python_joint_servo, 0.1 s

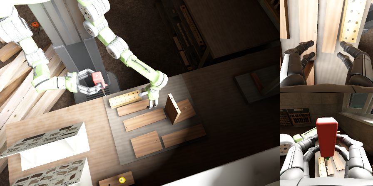R joints -13 -37 67 97 95 -93 69, 400 111 1257, 18 97 -17, 98 -18 0, 35, tips 19 -25 146, 18 26 146, -18 27 146, -18 -24 146. L joints 30 -14 65 48 60 -131 25, 454 353 935, 4 -23 -97, -99 -10 -1, 69, tips 18 44 147, 18 -41 147, -18 -41 147, -18 41 147. Torso joints 821. Base. Camera 901 188 2208, -37 10 -92, 30 95 -2
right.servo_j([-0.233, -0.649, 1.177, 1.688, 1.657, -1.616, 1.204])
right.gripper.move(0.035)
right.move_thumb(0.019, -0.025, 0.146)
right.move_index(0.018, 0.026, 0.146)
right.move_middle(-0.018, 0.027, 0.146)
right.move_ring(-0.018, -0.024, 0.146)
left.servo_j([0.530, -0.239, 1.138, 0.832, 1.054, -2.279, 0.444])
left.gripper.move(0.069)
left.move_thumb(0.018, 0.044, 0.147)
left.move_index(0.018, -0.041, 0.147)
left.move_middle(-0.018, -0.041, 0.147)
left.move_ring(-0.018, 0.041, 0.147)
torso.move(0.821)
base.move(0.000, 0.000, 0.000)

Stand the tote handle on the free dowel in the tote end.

right.servo_j([-0.232, -0.650, 1.177, 1.689, 1.658, -1.616, 1.204])
right.gripper.move(0.020)
right.move_thumb(0.019, 0.015, 0.124)
right.move_index(0.018, -0.027, 0.112)
right.move_middle(-0.018, -0.026, 0.113)
right.move_ring(-0.018, 0.027, 0.111)
left.servo_j([0.474, -0.255, 1.034, 0.929, 0.837, -2.166, 0.332])
left.gripper.move(0.071)
left.move_index(0.018, -0.044, 0.147)
left.move_middle(-0.018, -0.044, 0.147)
left.move_ring(-0.018, 0.043, 0.147)
